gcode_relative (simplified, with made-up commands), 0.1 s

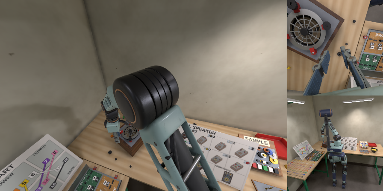R 307 429 984, 0 1 -100, -91 -41 0, 36. Base. Head 17 35. Camera 4 160 1575, 79 24 -57, 29 -96 0

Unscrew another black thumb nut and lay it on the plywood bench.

G91 G1 X6.3 Y-13.6 Z-0.4 A0.3 B0.2 C-10.7 S35.8
